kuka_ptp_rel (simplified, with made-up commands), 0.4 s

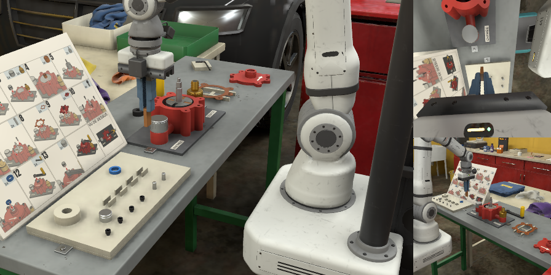R joints -12 2 120 1 58 102, 436 86 127, 0 2 -100, -100 0 0, 7. Torso joints 441. Camera -95 989 558, 35 -83 -44, -92 -40 1

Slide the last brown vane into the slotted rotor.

PTP_REL {A1 15.85, A2 0.29, A3 -2.90, A4 0.04, A5 2.68, A6 -15.86}
GRIP(0.0)
